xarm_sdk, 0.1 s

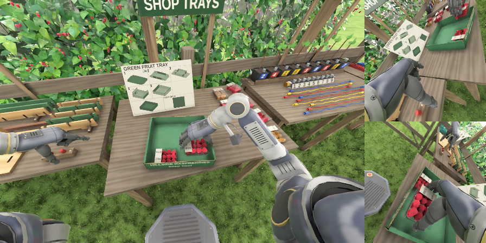R 369 -92 122, 0 0 -100, 3 100 0, 96, tips 15 -16 121, 21 109 123, 4 107 125, -12 107 121, -28 101 104. L 377 388 162, 10 -10 -99, -70 70 -14, 72, tips 15 12 123, 15 -105 124, 6 -44 75, -10 -40 67, -22 -39 60. Base. Head -6 49. Camera 110 -7 580, 66 -7 -75, -10 -100 0
right.set_servo_cartesian([369.2, -92.3, 122.0, 179.9, 0.1, 178.2])
right.set_gripper_position(850)
right.move_thumb(15.3, -15.7, 121.1)
right.move_index(21.1, 108.6, 122.8)
right.move_middle(3.8, 107.1, 125.2)
right.move_ring(-12.3, 107.3, 121.4)
right.move_little(-28.1, 100.7, 104.3)
left.set_servo_cartesian([376.7, 387.9, 162.4, -172.0, 0.0, -135.1])
left.set_gripper_position(635)
left.move_thumb(15.0, 12.1, 122.9)
left.move_index(15.0, -105.4, 123.8)
left.move_middle(6.1, -44.0, 74.5)
left.move_ring(-10.0, -40.4, 66.5)
left.move_little(-21.6, -39.1, 59.6)
base.move(0.0, 0.0, 0.0)
head.move(-5.7, 48.6)

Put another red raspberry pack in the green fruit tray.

right.set_servo_cartesian([369.2, -92.4, 122.3, 179.9, 0.1, 178.2])
right.set_gripper_position(833)
right.move_thumb(13.0, -8.7, 122.5)
right.move_index(22.1, 99.6, 125.8)
right.move_middle(4.1, 101.9, 125.9)
right.move_ring(-11.5, 104.0, 122.4)
left.set_servo_cartesian([376.6, 387.9, 162.4, -172.0, 0.0, -135.1])
left.set_gripper_position(638)
left.move_thumb(15.1, 12.1, 122.9)
left.move_index(15.0, -105.1, 123.9)
left.move_middle(6.1, -43.9, 75.1)
left.move_ring(-10.0, -40.6, 66.5)
left.move_little(-21.1, -39.0, 58.9)
base.move(0.1, 0.1, 0.0)
head.move(-5.8, 48.6)
